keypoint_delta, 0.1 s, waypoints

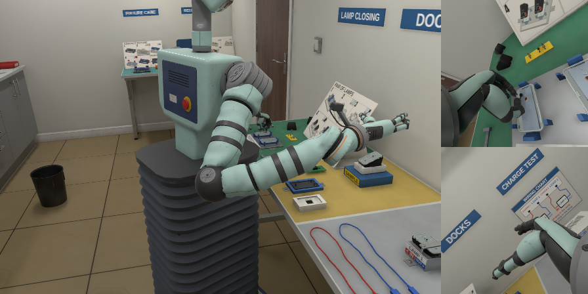R 401 290 862, 42 -5 91, 91 -5 -42, 81, tips 13 -10 103, 18 89 104, 3 90 105. L 199 621 1696, 0 100 0, -82 0 -57, 3, tips 15 -28 90, 15 -51 91, 6 -36 62. Base. Camera 652, -2 38 92, 100 4 0

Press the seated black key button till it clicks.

R500500500501501500501500500 L500502501497500496504500502t500500500i500500500m500500500 B500500500
